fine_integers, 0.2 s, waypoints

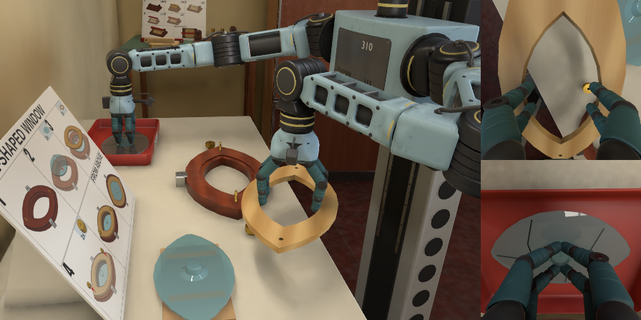R 596 -417 26, 0 0 -100, 25 97 0, 0, tips 19 -5 130, 19 6 131, -19 5 131, -19 -7 131. L 352 183 108, 0 0 -100, 86 -51 0, 80, tips 19 49 132, 19 -47 132, -19 -47 132, -19 49 131. Base. Camera 686 822 493, -31 -86 -40, -94 33 3
59646,-41701,2629,3942,31158,-30,0,1925,-482,13039,1857,626,13079,-1857,490,13053,-1857,-653,13071,35183,18264,10760,-27272,-15546,-87,8007,1858,4914,13152,1857,-4713,13163,-1857,-4736,13154,-1857,4906,13150,0,0,0

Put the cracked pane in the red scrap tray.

59682,-41736,2449,3940,31164,-22,0,1825,-1282,13039,1857,1126,12979,-1857,1090,12953,-1857,-1153,12971,35200,18248,10819,-27280,-15551,-79,11170,2049,8316,11857,1857,-9285,11119,-1857,-9212,11202,-1857,9302,11146,-25,-18,1
